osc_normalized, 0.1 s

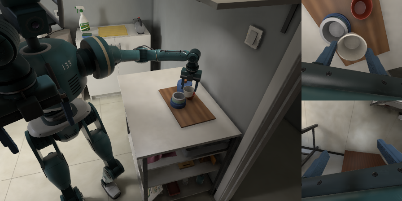R 404 -100 489, 0 0 -100, 0 100 0, 110. L 233 662 155, 0 1 -100, 87 50 1, 66. Base. Camera 768 -99 812, -58 50 -64, 65 76 0

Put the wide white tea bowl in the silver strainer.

[0.000, 0.000, 0.000, 0.000, 0.000, 0.000, -1.00, -0.073, -0.036, -0.003, 0.000, 0.000, 0.000, 0.01, 0.000, 0.000, 0.000]
